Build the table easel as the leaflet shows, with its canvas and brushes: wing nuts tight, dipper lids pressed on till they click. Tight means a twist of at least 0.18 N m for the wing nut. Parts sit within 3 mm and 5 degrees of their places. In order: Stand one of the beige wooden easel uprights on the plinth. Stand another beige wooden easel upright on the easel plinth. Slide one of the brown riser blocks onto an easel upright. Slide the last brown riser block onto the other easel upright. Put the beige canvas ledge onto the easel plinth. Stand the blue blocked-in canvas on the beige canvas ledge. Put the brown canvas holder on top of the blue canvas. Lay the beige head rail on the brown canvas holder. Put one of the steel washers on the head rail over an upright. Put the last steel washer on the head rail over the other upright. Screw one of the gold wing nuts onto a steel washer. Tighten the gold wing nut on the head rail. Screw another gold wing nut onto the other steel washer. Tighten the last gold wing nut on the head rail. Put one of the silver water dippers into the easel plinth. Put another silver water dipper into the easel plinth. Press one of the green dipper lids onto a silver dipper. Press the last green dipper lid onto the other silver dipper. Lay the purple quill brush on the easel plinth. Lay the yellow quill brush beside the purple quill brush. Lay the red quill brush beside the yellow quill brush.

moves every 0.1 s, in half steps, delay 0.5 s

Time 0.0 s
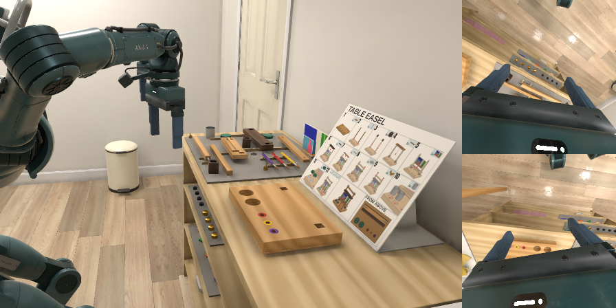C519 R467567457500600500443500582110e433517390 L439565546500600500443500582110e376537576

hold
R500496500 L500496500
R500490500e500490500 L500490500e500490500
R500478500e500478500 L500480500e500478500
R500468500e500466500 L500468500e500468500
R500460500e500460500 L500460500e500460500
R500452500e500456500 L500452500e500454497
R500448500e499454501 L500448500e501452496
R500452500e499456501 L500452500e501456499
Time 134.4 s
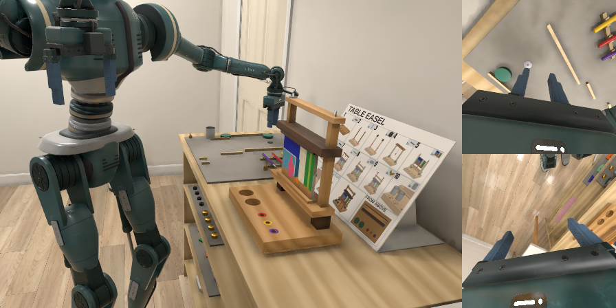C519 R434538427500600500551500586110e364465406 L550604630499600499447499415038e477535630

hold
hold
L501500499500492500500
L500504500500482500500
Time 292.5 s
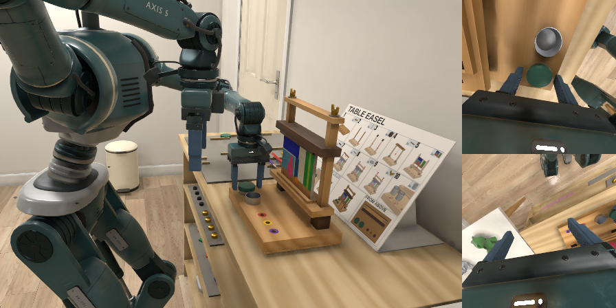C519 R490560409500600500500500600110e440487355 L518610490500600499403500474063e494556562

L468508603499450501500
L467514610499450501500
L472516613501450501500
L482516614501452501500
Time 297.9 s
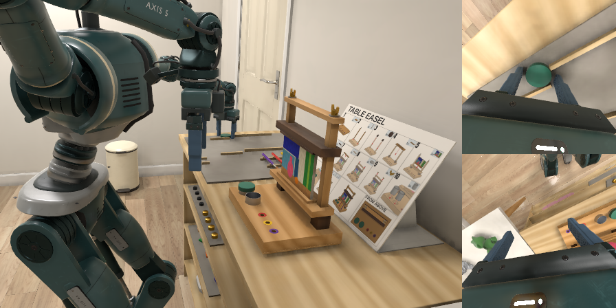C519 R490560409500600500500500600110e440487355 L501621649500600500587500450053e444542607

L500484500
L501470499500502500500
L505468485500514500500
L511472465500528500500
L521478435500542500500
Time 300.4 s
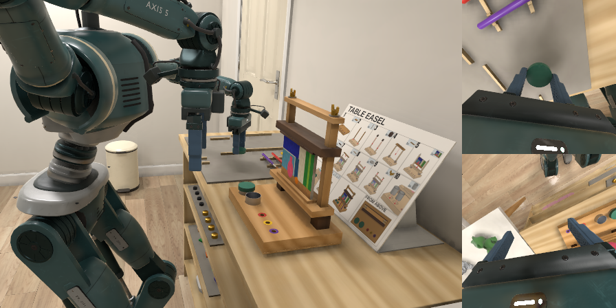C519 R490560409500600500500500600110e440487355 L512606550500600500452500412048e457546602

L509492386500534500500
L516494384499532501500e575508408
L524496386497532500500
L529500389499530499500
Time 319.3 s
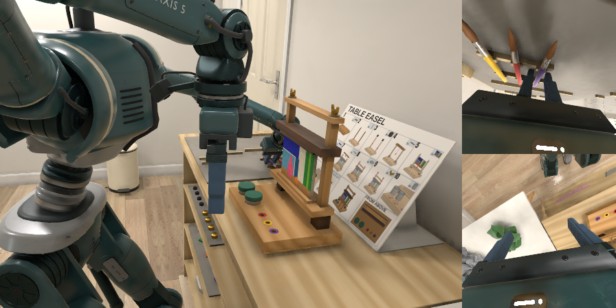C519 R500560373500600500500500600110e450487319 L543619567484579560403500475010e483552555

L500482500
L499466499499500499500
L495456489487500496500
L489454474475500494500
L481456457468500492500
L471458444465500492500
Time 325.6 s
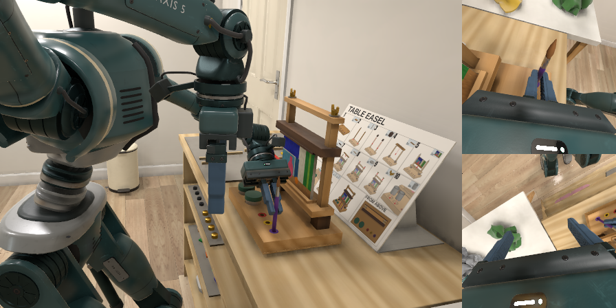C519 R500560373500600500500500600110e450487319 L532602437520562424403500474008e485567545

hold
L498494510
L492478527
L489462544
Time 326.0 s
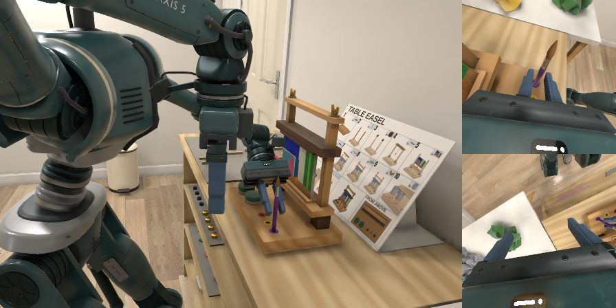C519 R500560373500600500500500600110e450487319 L532603437520562424403500474026e485567545

L485454556
L480452566
L477454580504500501500
L474466591508500503500
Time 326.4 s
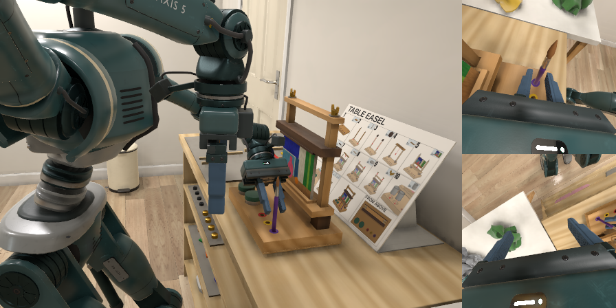C519 R500560373500600500500500600110e450487319 L531600440520562424403500474026e483566548

L471486600513500504500
L471508603515500505500
L474524606518502505500
L478530607520502506500
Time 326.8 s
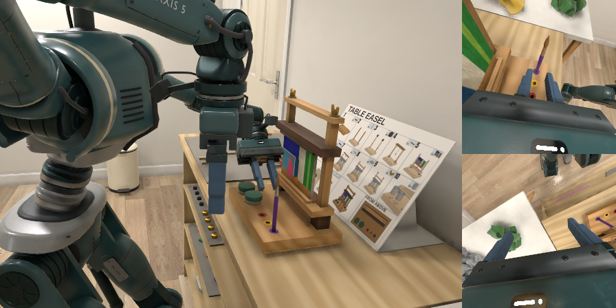C519 R500560373500600500500500600110e450487319 L527591454521563425403501474026e475557559

L492528610524500508500
L505522612531500509500
L518516614535500511500
L526510611535500511500
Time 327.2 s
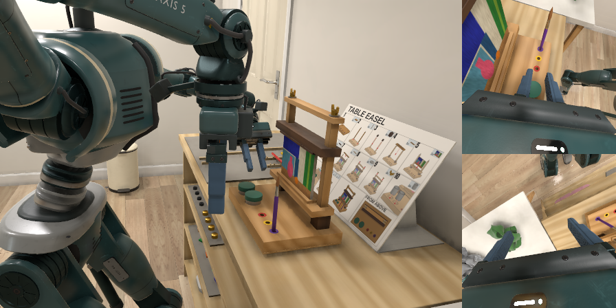C519 R500560373500600500500500600110e450487319 L521591476519571432403501474026e460547569

L532504605537500509500
L538502603538500511500
L540502597538498511500e536502491
L543504594538498511500
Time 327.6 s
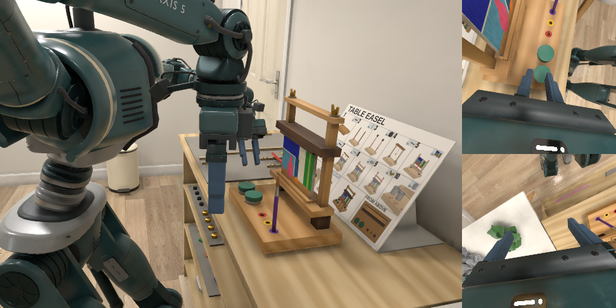C519 R500560373500600500500500600110e450487319 L522596500514585449403500475026e453541572

L545504593539500509500
L548504590538500508500
L549504589538500508500
L552504586538500511500
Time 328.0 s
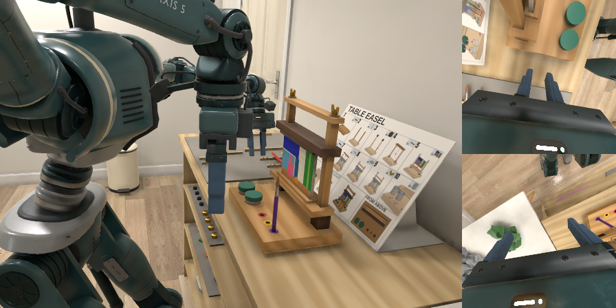C519 R500560373500600500500500600110e450487319 L529596522507596472403499474026e457541570

L552504583538500511500
L554504579538500508500
L554506579538500508500
L554510576539500509500
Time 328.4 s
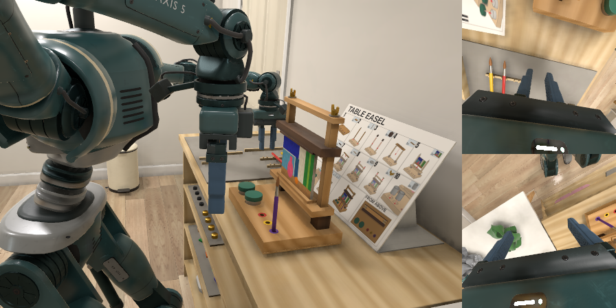C519 R500560373500600500500500600110e450487319 L538597542500600499403500474026e467543567

L549514572539500509500
L545522565538500508500
L540530556537502506500
L529536542532502505500
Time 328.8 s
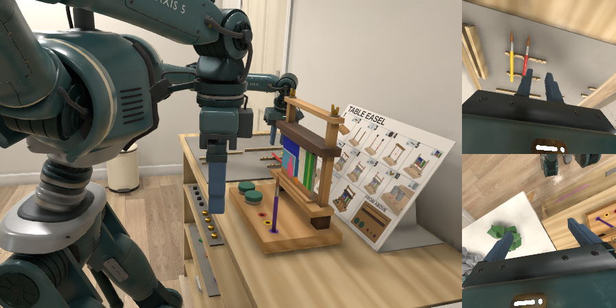C519 R500560373500600500500500600110e450487319 L551599562491595529403499474026e479544560

L517536523524502505500
L508530509514502503500
hold
L503504500504500499500
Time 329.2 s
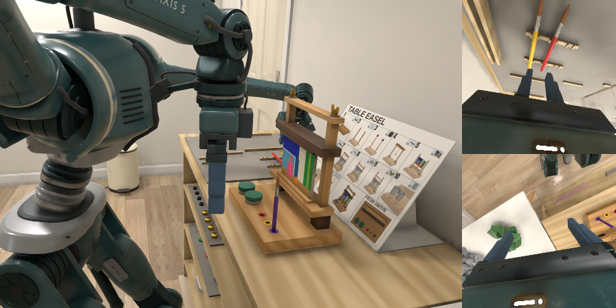C519 R500560373500600500500500600110e450487319 L558603574486586550404499473026e492546549

hold
L501502499500500500500
hold
hold
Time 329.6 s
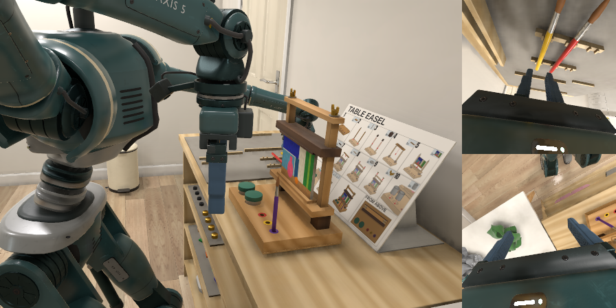C519 R500560373500600500500500600110e450487319 L560609577484579559403499474026e496549543

hold
L500514500
L501528499
L501538499500502500500
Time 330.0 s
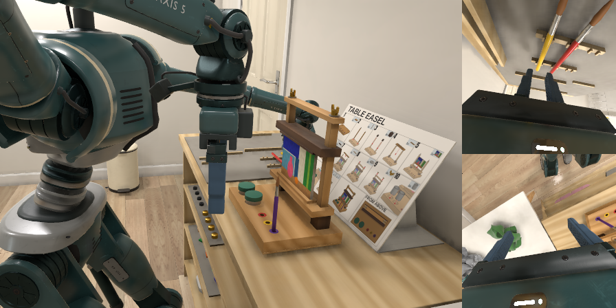C519 R500560373500600500500500600110e450487319 L560609577484579560403500474026e496549543

L500538500
L500530500
L500522500
L500510500
L500504500
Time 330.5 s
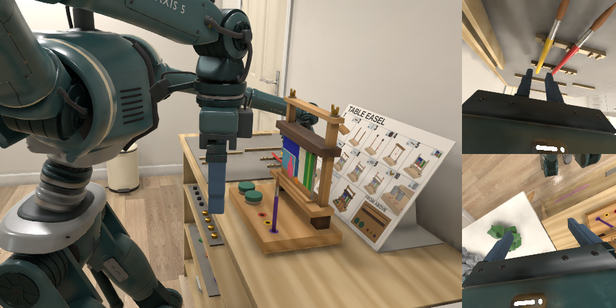C519 R500560373500600500500500600110e450487319 L561613577484579560403500474026e497551541

hold
hold
L500500500499500499474
hold
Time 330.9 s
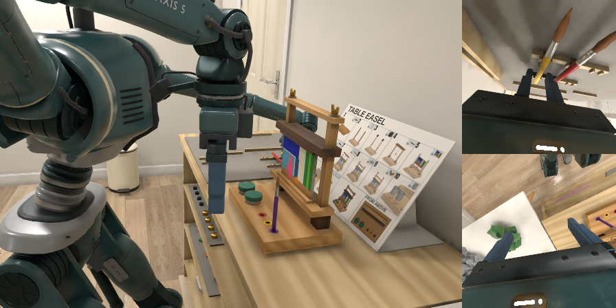C519 R500560373500600500500500600110e450487319 L560619577484579560403500475026e498554539

L500500500500500500500
hold
hold
hold
L500496500
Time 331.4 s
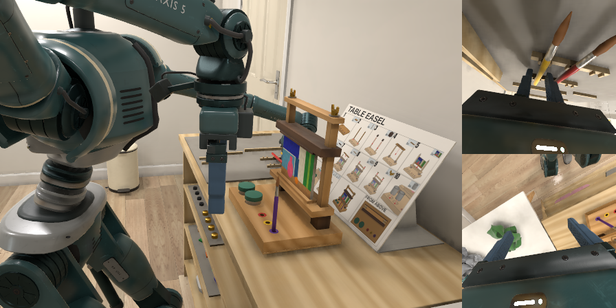C519 R500560373500600500500500600110e450487319 L561619577485579559403500475017e497554539

L500482500
L499466499497500500500
L493460487486500497500
L485460473473500492500
L474464456466498491500
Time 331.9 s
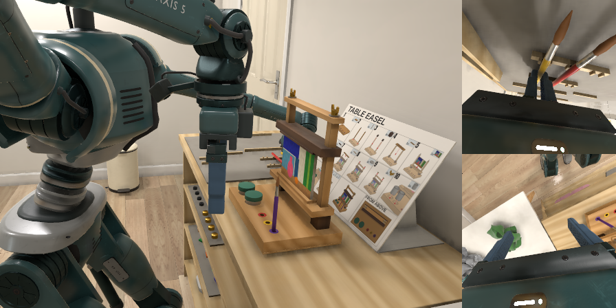C519 R500560373500600500500500600110e450487319 L561619577485579559403500475008e497554539

L466468441463498491500
L458474427463500491500
L452478418463500491500
L447482413462500492500
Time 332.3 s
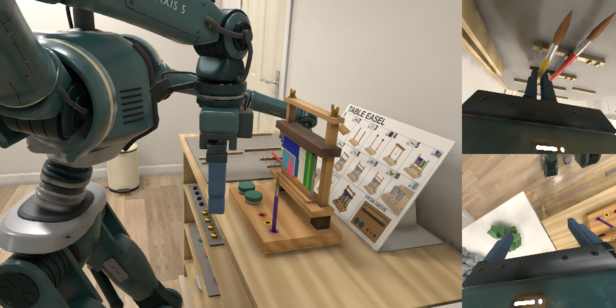C519 R500560373500600500500500600110e450487319 L560612575486583554403500475008e493549547

L445484408462500492500
L443484405462500492500
L443484403462500492500
L443482400461500491500
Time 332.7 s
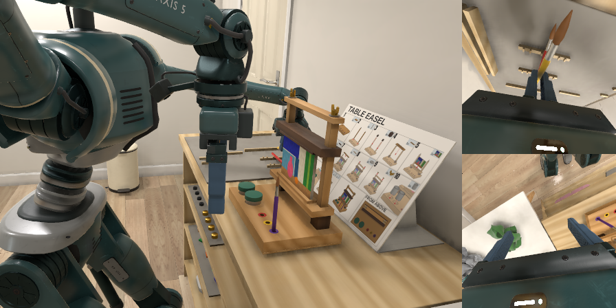C519 R500560373500600500500500600110e450487319 L552605562493595531403501475008e480546559

L444480396461498491500
L446478394462500492500
L446476394462500492500
L450476396465500492500
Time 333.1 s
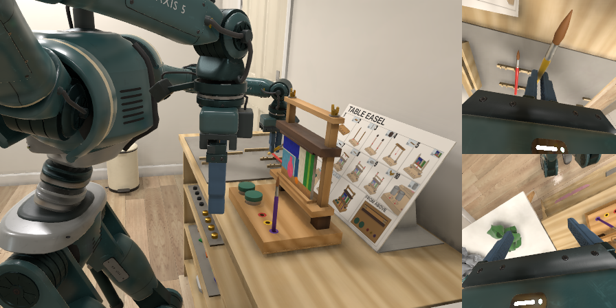C519 R500560373500600500500500600110e450487319 L540601542500600505403501475008e468545566

L453474393465500492500
L460476389466500494500
L471478386468500492500
L488484384470500492500e527514491
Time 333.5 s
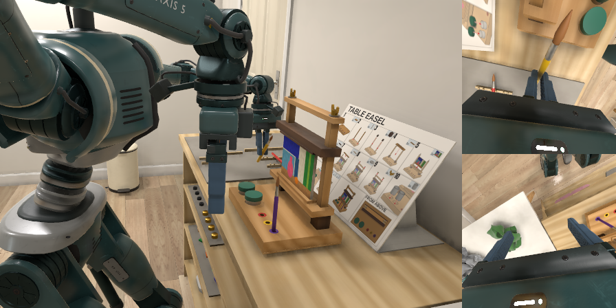C519 R500560373500600500500500600110e450487319 L528597520507597478403501475008e458542570

L501490383472500494500e544526483
L515494386473500492500e556542471
L525502387475500494500
L533506390477500494500
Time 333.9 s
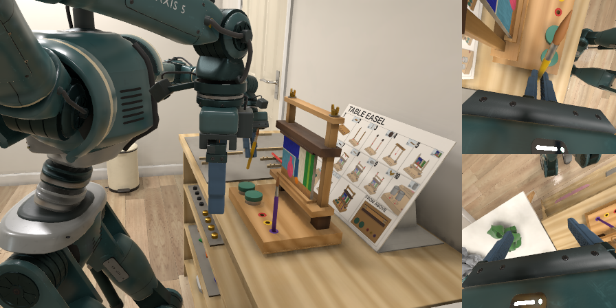C519 R500560373500600500500500600110e450487319 L519591495513587453403501474008e455542571

L537512395477500494500
L536522407477498494500
L530532427480498494500
L519538454486500494500
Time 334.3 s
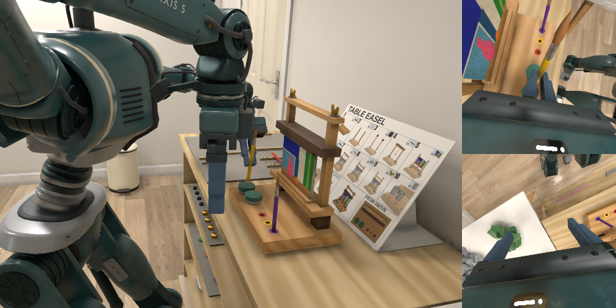C519 R500560373500600500500500600110e450487319 L520590473517577439403501474008e467550565

L510536479492500497500
L503522494
L500508500
hold
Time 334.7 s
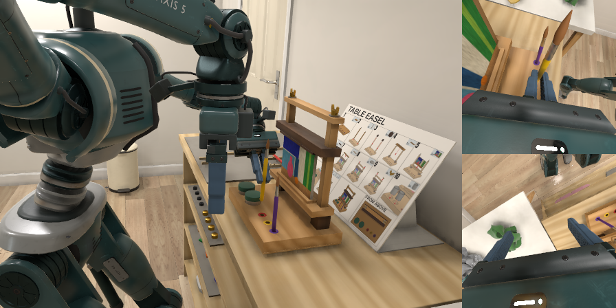C519 R500560373500600500500500600110e450487319 L528594450520564426403500474008e477562554

hold
L501502501
L501506501
L501510501
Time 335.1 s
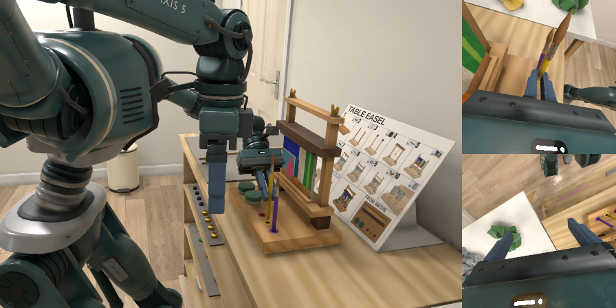C519 R500560373500600500500500600110e450487319 L529599447521561424403500474008e477566553

L500512500
L500512500
L500510500
L500510500
L500510500
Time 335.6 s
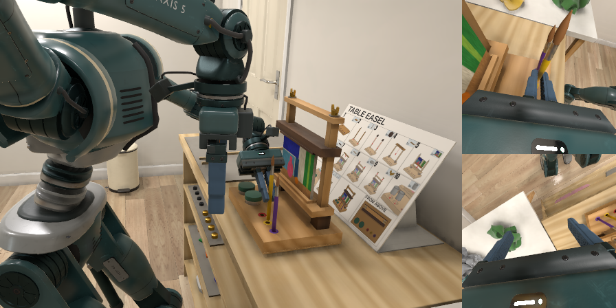C519 R500560373500600500500500600110e450487319 L530600447521561424403500474008e477566552

L500512500
L500510500
L500510500
L500510500
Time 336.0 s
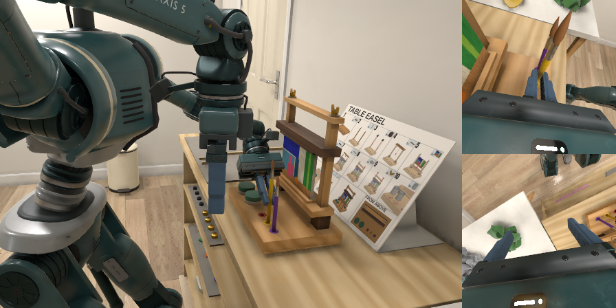C519 R500560373500600500500500600110e450487319 L529602447521561424403500474008e477567552

L500510500
L500510500
L500512500
L500512500
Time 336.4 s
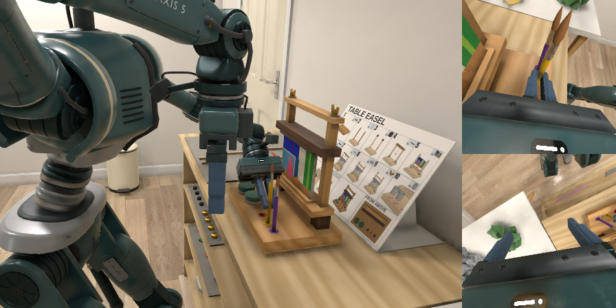C519 R500560373500600500500500600110e450487319 L529605447521561424403500474008e477568552

L500510500
L500510500
L500508500
hold
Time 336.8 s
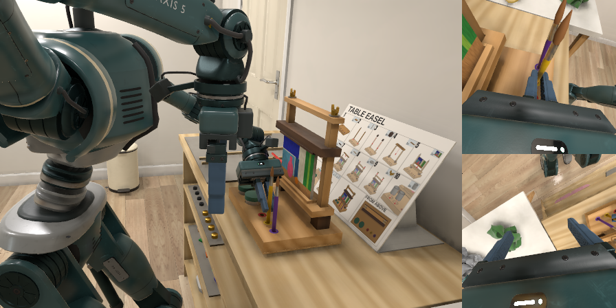C519 R500560373500600500500500600110e450487319 L530607447521561424403500474008e476569552

L500500500500500500500
hold
hold
hold
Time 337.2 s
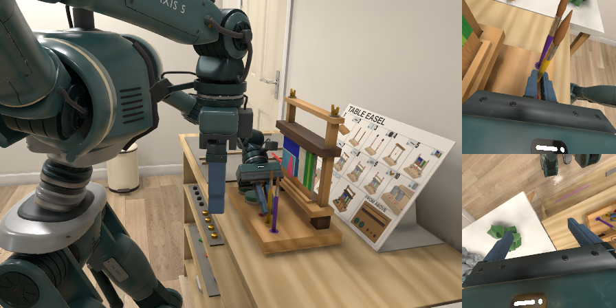C519 R500560373500600500500500600110e450487319 L529608447521561424403500474008e476569551

hold
hold
L500500500500500500518
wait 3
L500500503
L497488517
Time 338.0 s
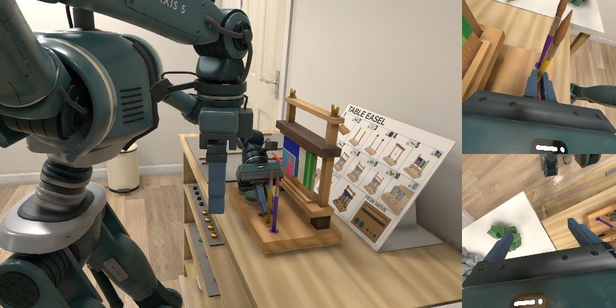C519 R500560373500600500500500600110e450487319 L529608447521561424403500474013e476569551

L491472534
L486458549
L485452559
L480456572508500503500
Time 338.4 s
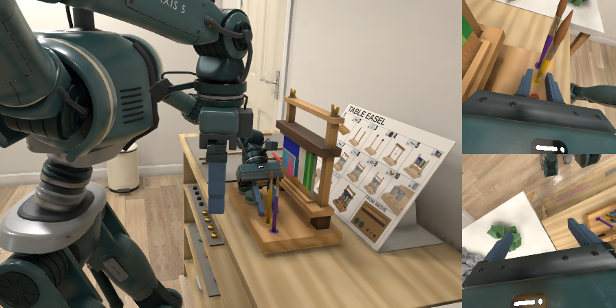C519 R500560373500600500500500600110e450487319 L529608447521561424403500474026e476569552

L474466583517500506500
L471478594523500506500
L468492603524500508500
L475502610527500508500
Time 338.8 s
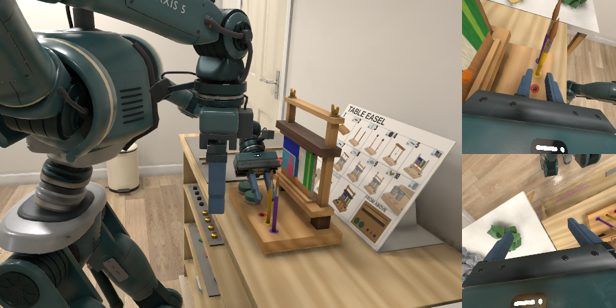C519 R500560373500600500500500600110e450487319 L527600457521561424404501474026e470562559

L486510613530502508500
L501514613532502511500
L509518613535500511500
L519518609537500509500
